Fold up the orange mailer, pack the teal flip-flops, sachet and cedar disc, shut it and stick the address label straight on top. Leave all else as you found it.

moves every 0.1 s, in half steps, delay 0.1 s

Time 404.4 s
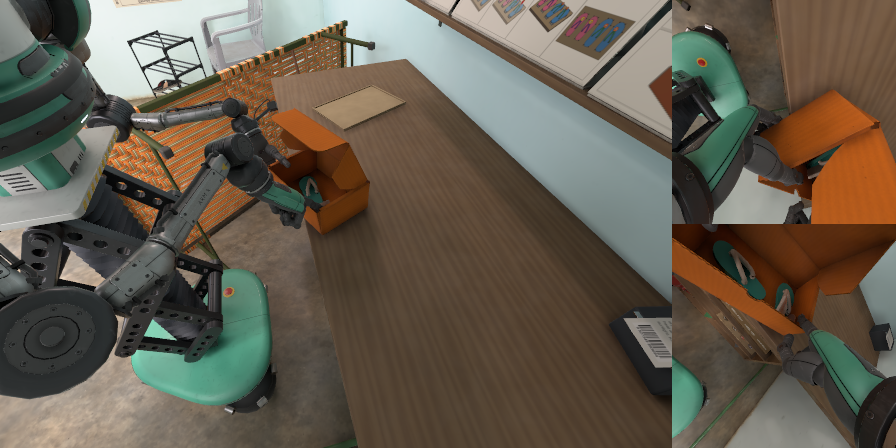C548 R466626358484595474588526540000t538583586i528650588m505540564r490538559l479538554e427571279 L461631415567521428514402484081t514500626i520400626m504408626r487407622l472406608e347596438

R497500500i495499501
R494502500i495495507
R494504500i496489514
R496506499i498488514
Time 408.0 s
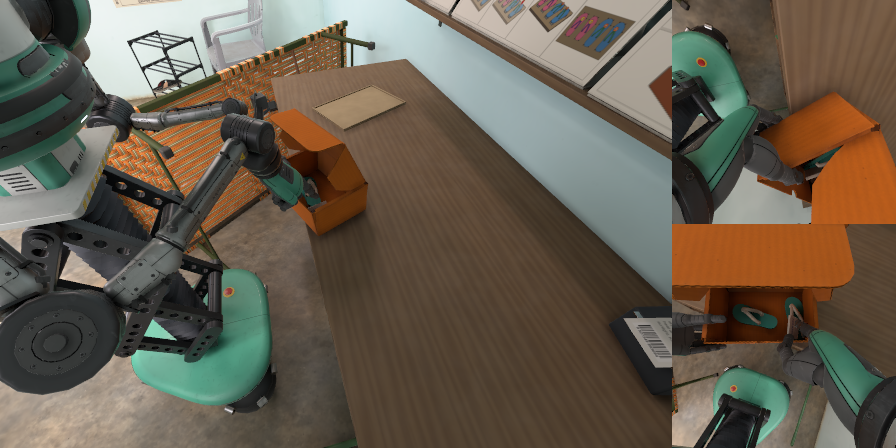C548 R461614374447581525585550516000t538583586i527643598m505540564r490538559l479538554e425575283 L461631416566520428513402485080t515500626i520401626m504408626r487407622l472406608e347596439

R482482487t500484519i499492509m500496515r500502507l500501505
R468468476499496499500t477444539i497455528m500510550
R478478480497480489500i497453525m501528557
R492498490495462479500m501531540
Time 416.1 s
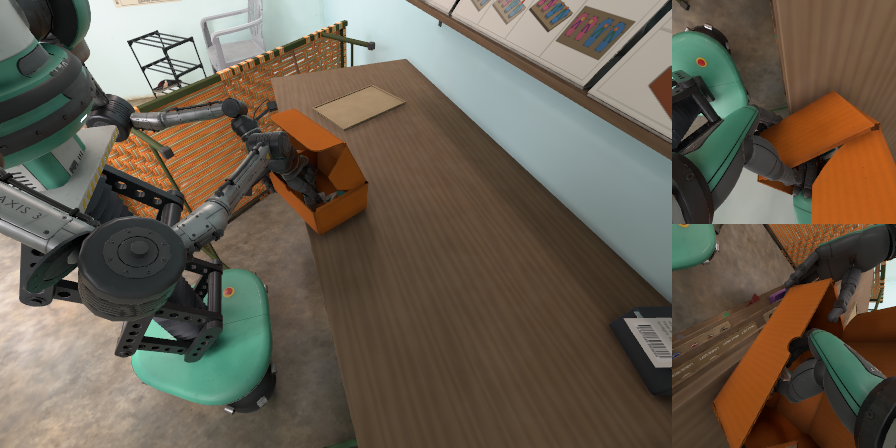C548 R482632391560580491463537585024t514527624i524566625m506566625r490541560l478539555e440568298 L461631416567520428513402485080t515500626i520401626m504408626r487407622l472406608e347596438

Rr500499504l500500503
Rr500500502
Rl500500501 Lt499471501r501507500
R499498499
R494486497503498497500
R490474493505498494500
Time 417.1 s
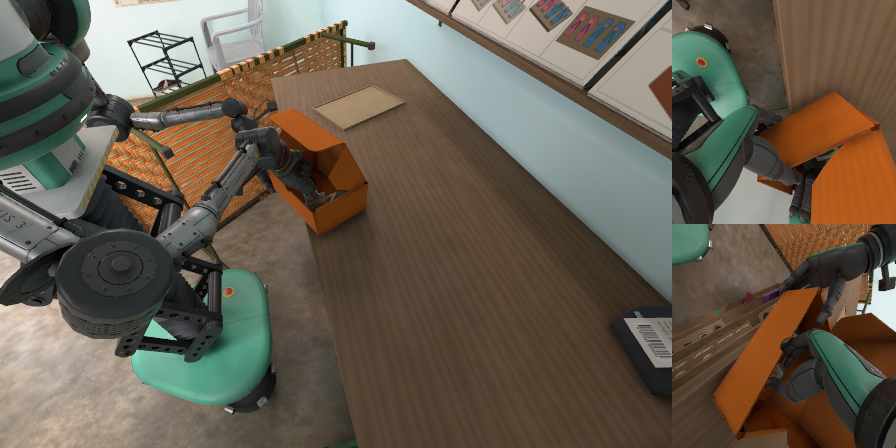C548 R480625389563577496464534587024t514527624i524566625m506566625r490540566l479539559e438567292 L461631416566520428513402485081t514500626i520401626m504408626r488407622l472406608e347596438

R487456464508502494500
R487456448507504493500
R489466447509522502500
R488480454512542514500
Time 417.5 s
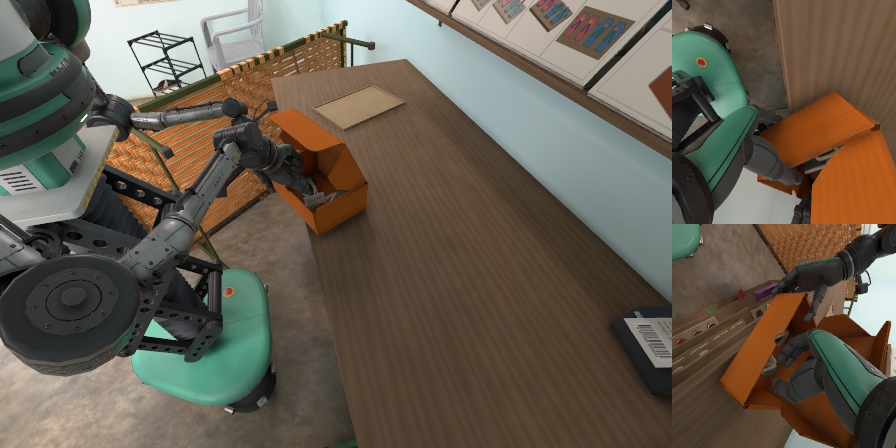C548 R477616382566575499468530590024t514527624i524566625m506566625r490540566l479539559e435563281 L461631416566520428513402485081t514500626i520401626m504408626r488407622l472406608e347596439

R488490465511552521500
R487496475511552523500
R488498481511550526500
R488500484511550526500
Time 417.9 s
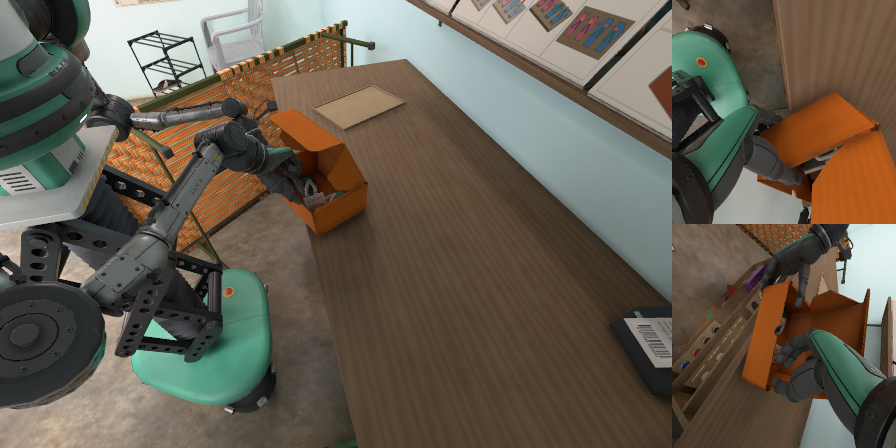C548 R474613373553584485497519598024t514527624i524566625m506566625r490540566l479539559e430564276 L461631416566520428513402485081t514500626i520401626m504408626r488407622l472406608e347596438

R489500488510550528500e497510506
R488500489510550528500
R490498491510550528500
R490500493509550529500
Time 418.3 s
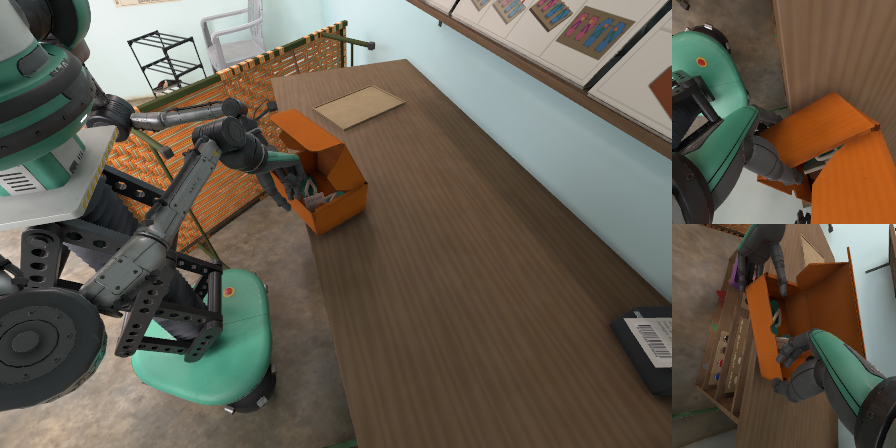C548 R470614370527594477531514594024t514527624i524566625m506566625r490540566l479539559e429567277 L461631416566520428513402485081t514500626i520401626m504408626r488407622l472406608e347596439

R491500495509548529500
R490498496510548528500
R491496498510548528500
R494494500509550529500
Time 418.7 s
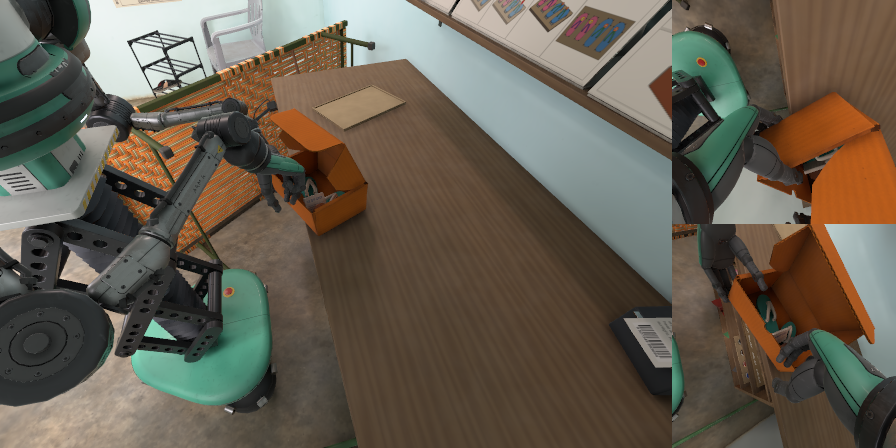C548 R467614369498598480560517578024t514527624i524566625m506566625r490540566l479539559e428570279 L461631416566520428513402485081t514500626i520401626m504408626r488407622l472406608e347596439

R493494502510550531500
R493492505511548529500
R496492504510548528500
R497492506508548526500 Lt501471501m500513499
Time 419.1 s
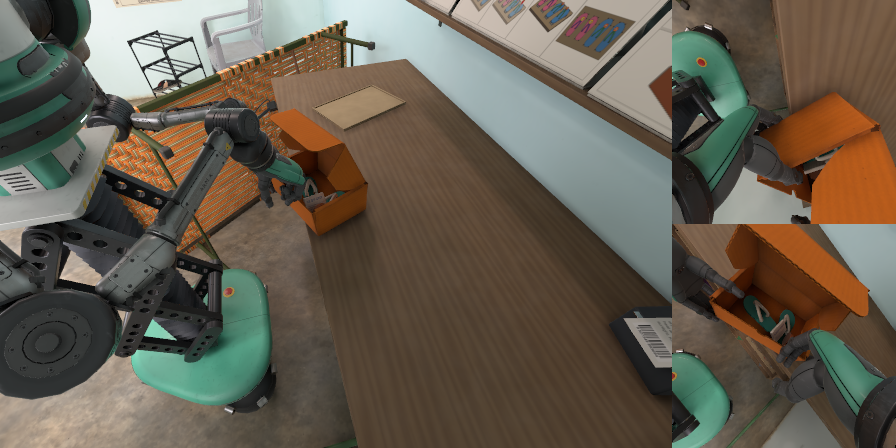C548 R464613370471596494580528553024t514527624i524566625m506566625r490540566l479539559e426573281 L461631416566520428513402485081t514500626i520401626m504408626r488407622l472406608e347596439

R500490506508550526500
R502490504508548526500e499508510
R501494501505530515500
R501498501
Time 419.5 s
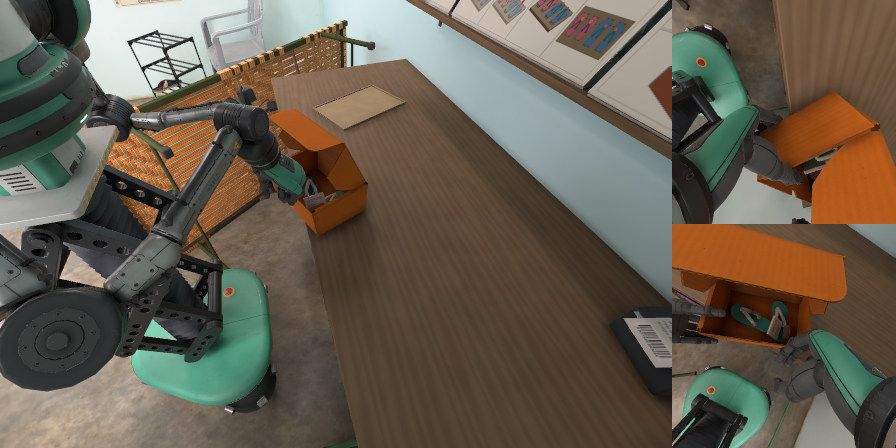C548 R463610372454587515587542524024t514527624i524566625m506566625r490540566l479539559e425576284 L461631416566520428513402485080t515500626i520401626m504408626r488407622l472406608e347596439

R499500501500500500500
hold
R500498500t508505501i497508501m498493500r500498494l501499495
Rt517522496i497516501m498485493
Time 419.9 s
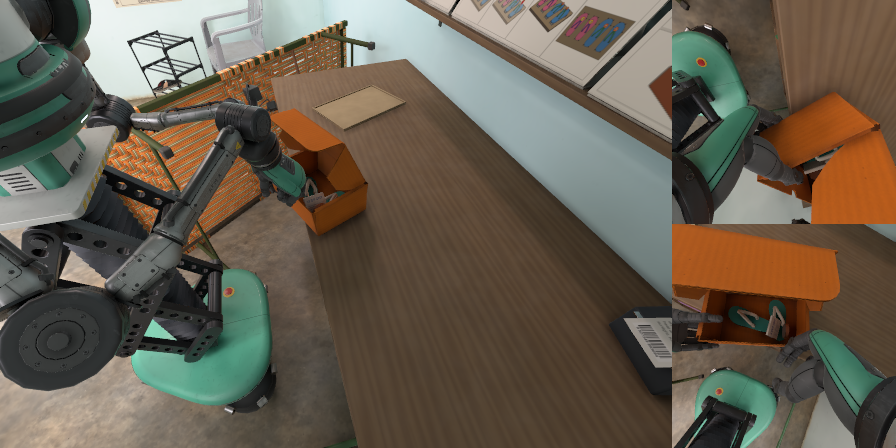C548 R463610372453586517588544520024t515527624i524566625m506566625r490540566l479539559e425576284 L461631416566520428513402485080t515500626i520401626m504408626r488407622l472406608e347596439

Rt516533486i497518501m499485492r500498494
R500500500t511536478i500518500m501485491
Rt505532473i501518498m501487490
Rt502524475i502517497m500487489
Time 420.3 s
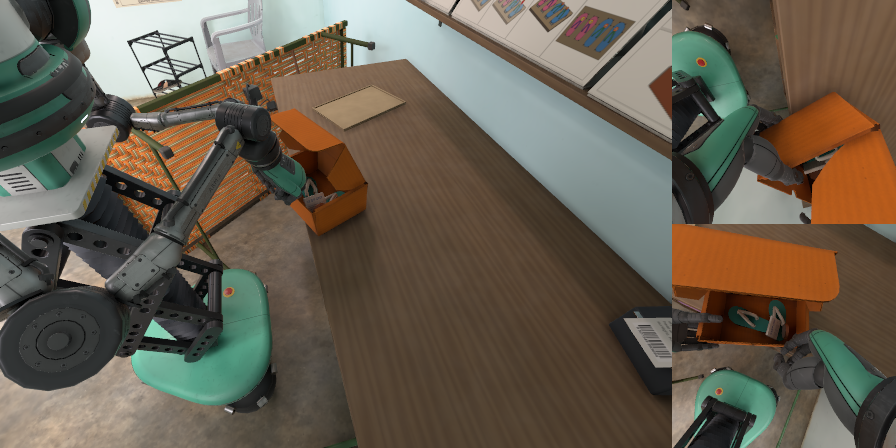C548 R463610372453587517588544520000t533564608i521589626m505547616r491538559l479538554e426576284 L461631416566520428513402485080t515500626i520401626m504408626r488407622l472406608e347596439

Ri502517496m500488489
Rt500506492i502517495m500490488
Rt501502498i502517494m500491488
Rt502501499i502516492m500493489
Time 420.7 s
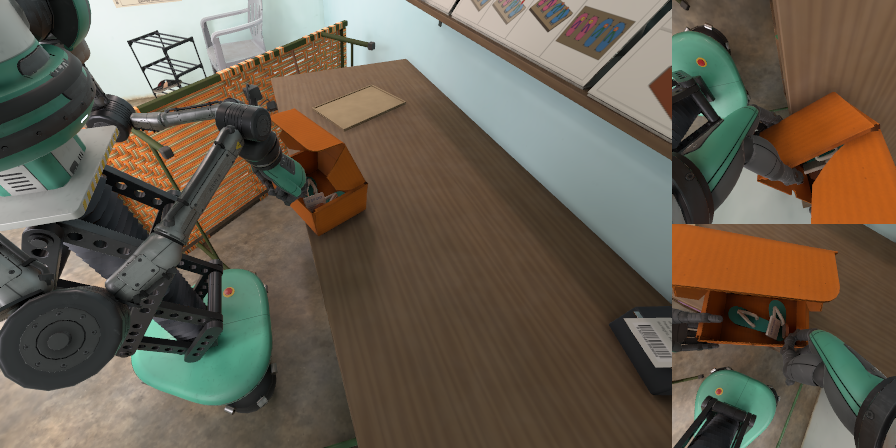C548 R463610372453587517588544520000t534582588i524612621m505531600r491538559l479538554e425576284 L461631416566520428513402485080t515500626i520401626m504408626r488407622l472406608e347596439

Rt503501499i501514492m500496491
Ri501511492m500499493
Rt502500499i501511492m500500494
R500502497499498499500i501509492m500501495
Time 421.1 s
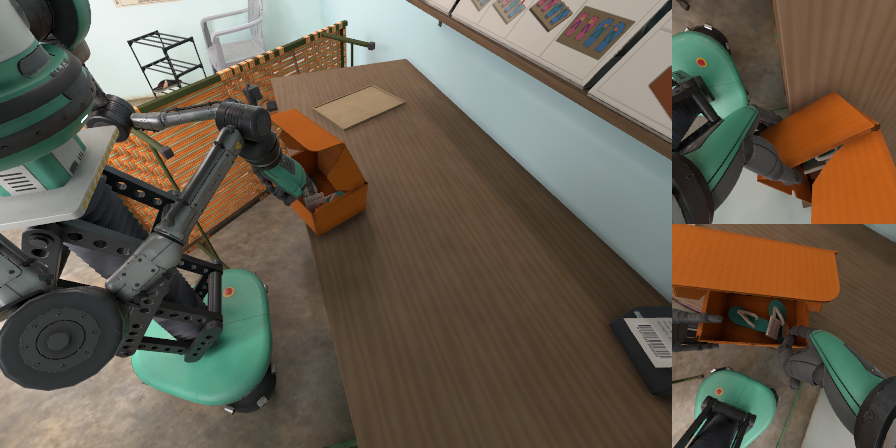C548 R463610372453587517588544520000t537583587i525629611m505526589r491538559l479538554e425576284 L461631416566520428513402485080t515500626i520401626m504408626r488407622l472406608e347596439

R499512489495488488500i501509492m500501495
R502524480492476476500t501500500i501505494m500501495
R501530474491472471500i501505494m500502495
R501530474490470469500i500505494m500502495
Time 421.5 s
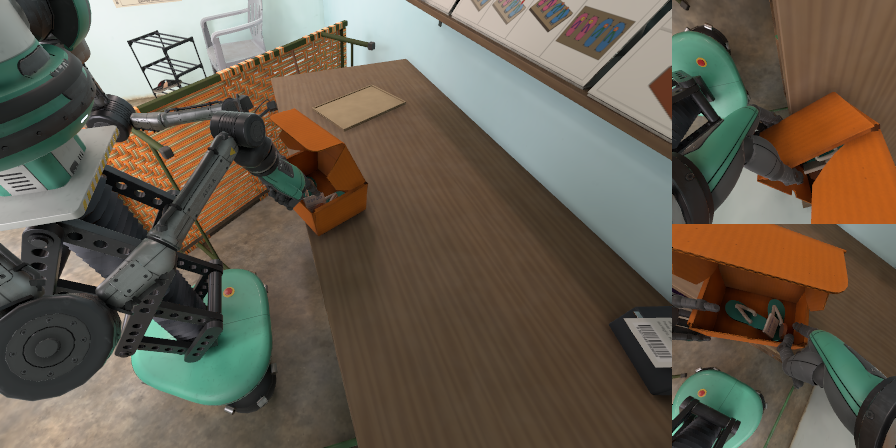C548 R464614369462592508589534529000t538583586i526638603m505528582r491538559l479538554e425575282 L461631416566520428513402485080t515500626i520401626m504408626r488407622l472406608e347596439

R500532473490470469500i500505494m500502496
R500532476490472472500i500505494m500502496
R502536483495484482500i501505494m500502496
R504538493498494493500i501505494m500502496
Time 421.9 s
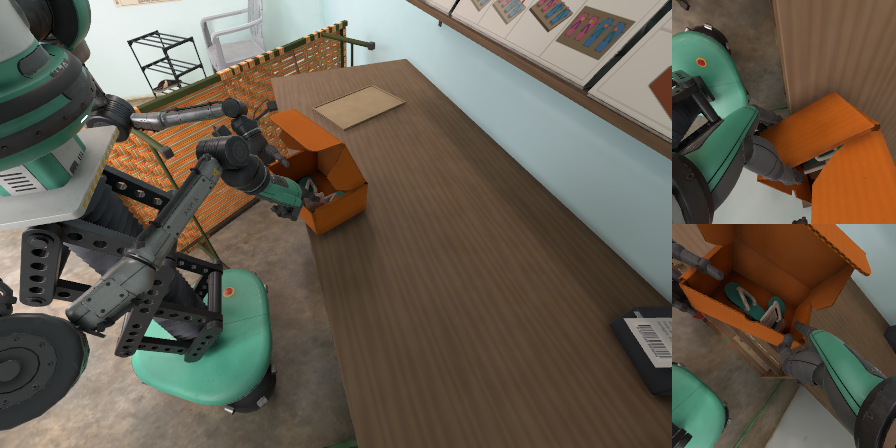C548 R465621363481598495587519546000t539583586i526641601m505530576r491538559l479538554e421573275 L461631416566520428513402485080t515500626i520401626m504408626r488407622l472406608e347596439

R504538498i501505494m500503496
R506534500m500503496
R504530501i500501498m500503496
R500526503m500503496
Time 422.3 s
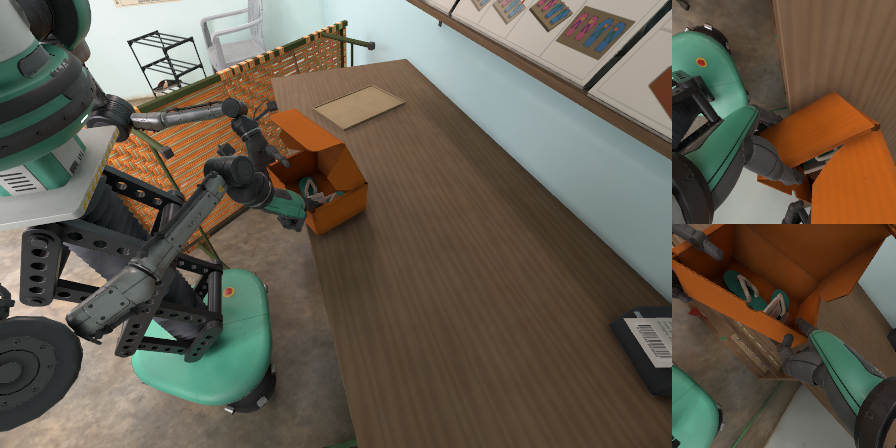C548 R466629362483598494586518547000t539583586i527646594m505534570r491538559l479538554e419574275 L461631416566520428513402485080t515500626i520401626m504408626r488407622l472406608e347596439

R495516509i500498502m500503496
R491504516m500503497
R487500521m500504497
R487498521i500499501
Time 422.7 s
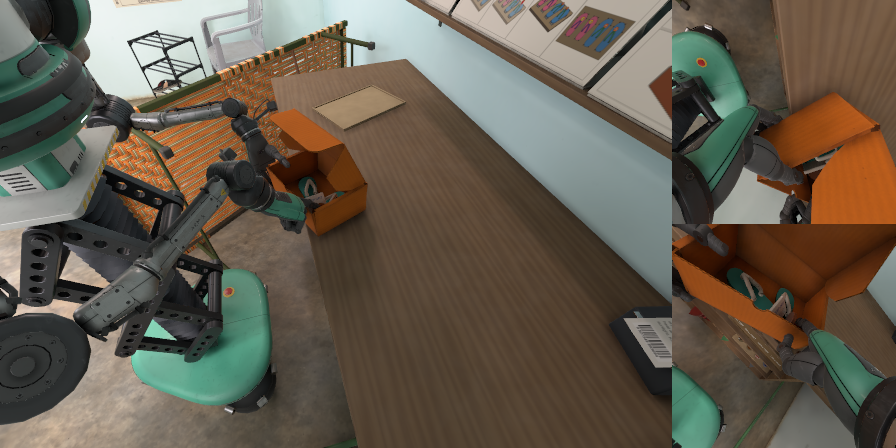C548 R465632364483598494586518547000t539583586i527644596m505538565r491538559l479538554e418576276 L461631416566520428513402484080t515500626i520401626m504408626r488407622l472406608e347596439

R492498512
hold
R500500500
hold
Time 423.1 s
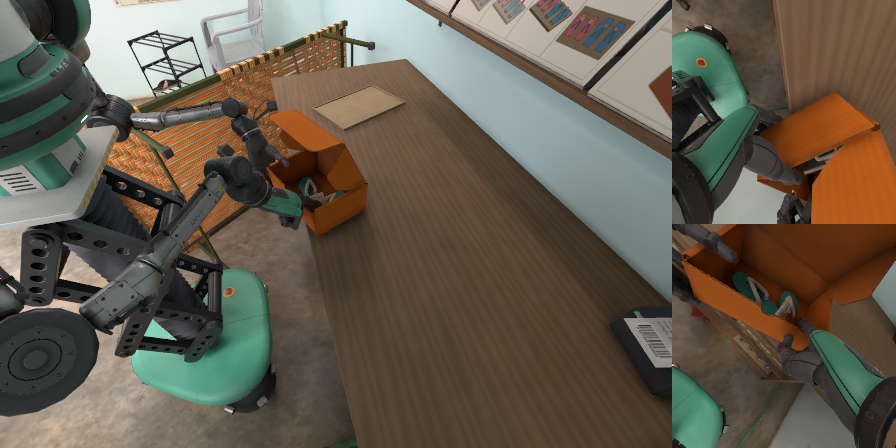C548 R464632366483598494587518547000t539583586i527643597m505541564r491538559l479538554e418577278 L461631416566520428513402485080t515500626i520401626m504408626r488407622l472406608e347596439

R499496499
R498480493
R498464490501502501500
R495454493502508507500
R494452497501516517500
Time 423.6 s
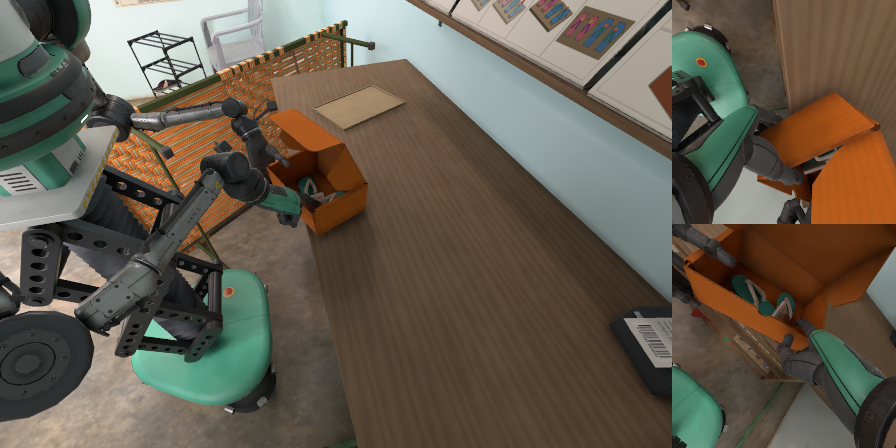C548 R463628365483598495587518546000t539583586i527643597m505541564r491538559l479538554e419576277 L461631416566520428513402485080t515500626i520401626m504408627r488407622l472406608e347596439

R492450503503522524500
R490448505503526527500
R489448506503528527500e521498519
R489452506501524525500
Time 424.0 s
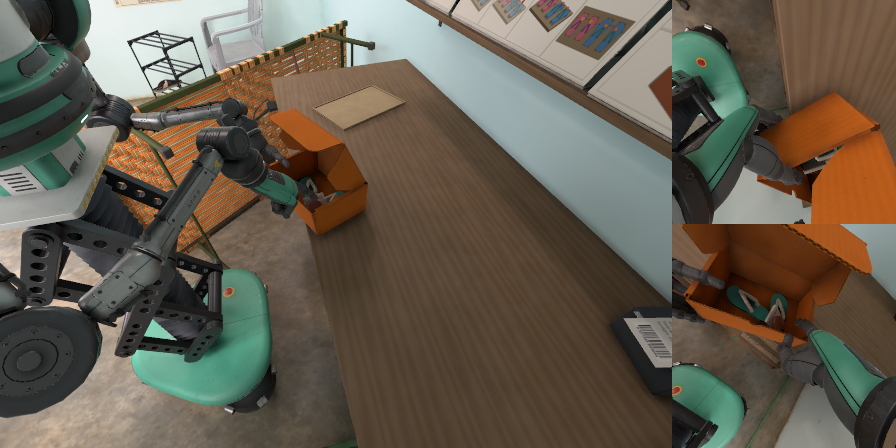C548 R461617366468595501589530533000t539583586i527643597m505541564r491538559l479538554e421575279 L461631416566520428513402485080t515500626i520401626m504408627r488407622l472406608e347596439

R495470503501514517500
hold
hold
hold
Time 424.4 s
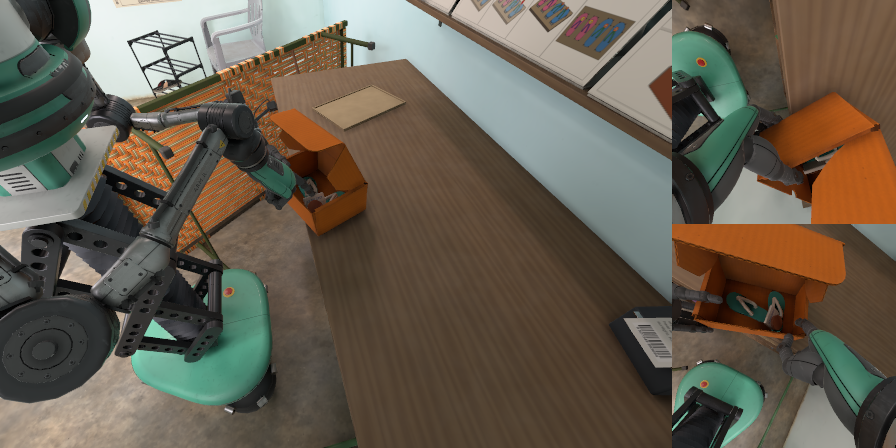C548 R459610367457590507588541523000t539583586i527643597m505541564r491538559l479538554e424575281 L461631416566520428513402485080t515500626i520401626m504408627r488407622l472406608e347596439

R492510485504482487500
R484520473509462475500
R480522466513452474500
R481522467513450477500
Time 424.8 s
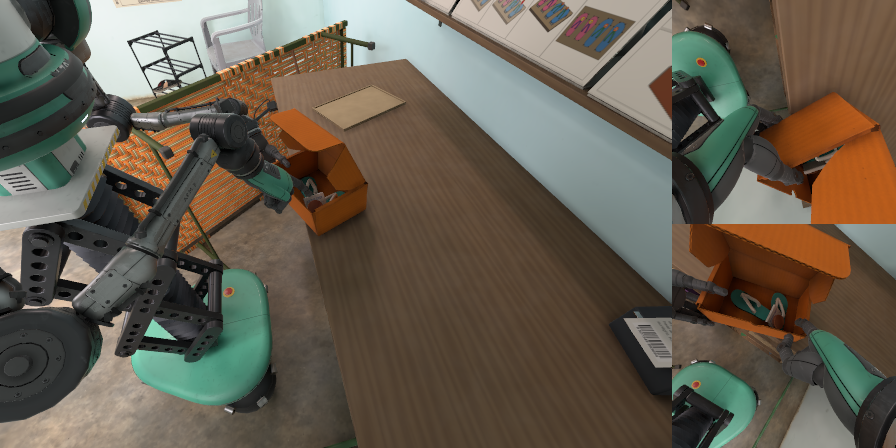C548 R458613364464593504587532536000t539583586i527643597m505541564r491538559l479538554e421573275 L461631416566520428513402485080t515500626i520401626m504408627r488407622l472406608e347596439

R483528468513450477500
R483538468511452475500
R487550472510464477500
R493560478507478477500
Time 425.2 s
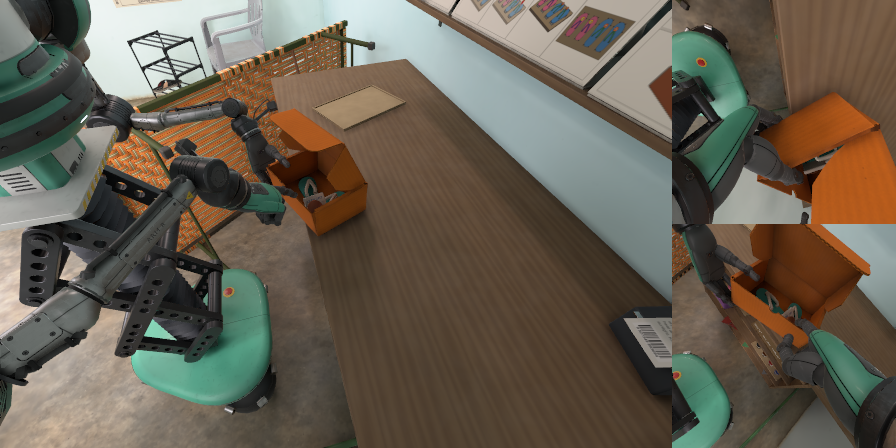C548 R455619357481598502572513569000t539583586i527643597m505541564r491538559l479538554e412564261 L461631416566520428513402485080t515500626i520401626m504408627r488407622l472406608e347596439

R505564486506494476500
R515564492506504476500
R515558498505502480500
R516546501503500484500
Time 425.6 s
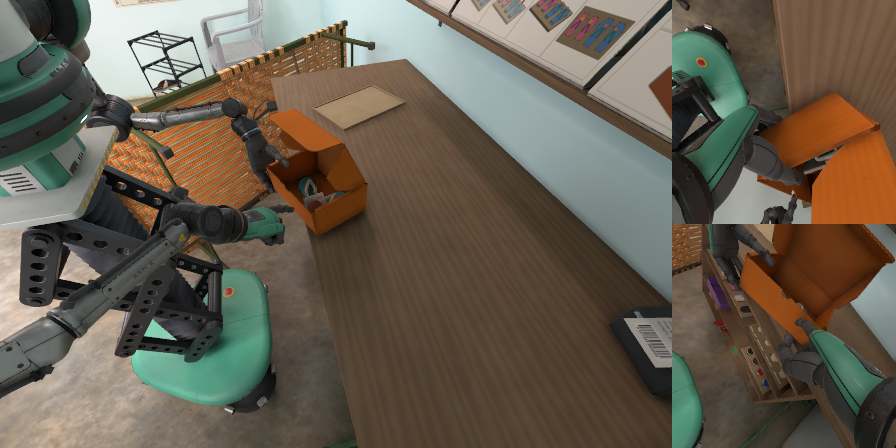C548 R456633353498600505566497575000t539583586i527643597m505541564r491538559l479538554e406564258 L461631416566520428513402485080t515500626i520401626m504408627r488407622l472406608e347596439

R510526501502500491500
hold
hold
hold
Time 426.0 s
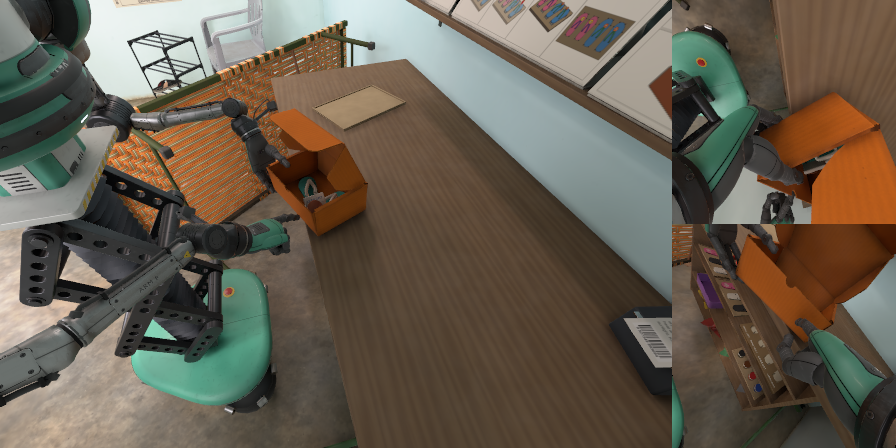C548 R458639353506600506566491575000t539583586i527643597m505541564r491538559l479538554e404567260 L461631416566520428513402485080t515500626i520401626m504408627r488407622l472406608e347596439

L500500500500500500500t499479501i499513502m502510498r500506500
Lt500488502i499502500m501504498r500504500l500499500
Lt504512497i500484492m501486495r500496499l499493497
Lt501527489i500472484m500471488r500476491l499485492
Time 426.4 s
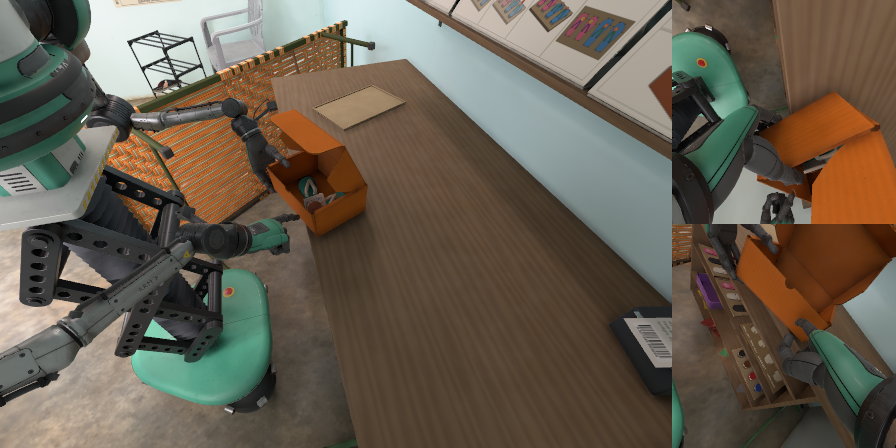C548 R458639353506600507566491575000t539583586i527643597m505541564r491538559l479538554e404567260 L461631416566521428513402484083t515501626i520400626m504406625r487406622l472406608e347596439

Lt500532483i501476485m500468485r500471488l498474481
Lt500524485m499479489r500471485l498476480
Lt499512491i500493494m499490494
Lm500495497
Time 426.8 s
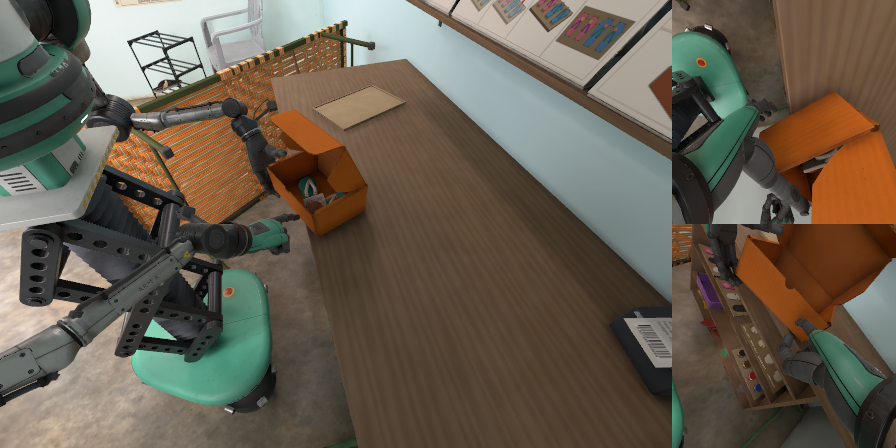C548 R458639353506600507566491575000t539583586i527643597m505541564r491538559l479538554e404567260 L461631416566520428513402484096t515532611i521374610m504373611r487374608l470380589e347596439

Lt499502498m500497498l499497496
L490498502t500501498i500499499r500499499
L476498506
L464498508
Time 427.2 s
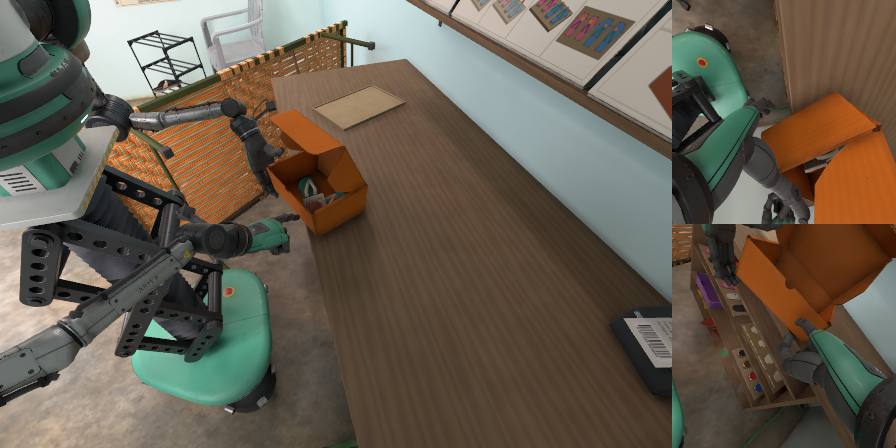C548 R458639353505600507566491575000t539583586i527643597m505541564r491538559l479538554e404567260 L460630416566520428513402484096t515536607i521370607m504370608r487369605l470377585e346596439

L458496505
L453490501
L448484499
L443482497
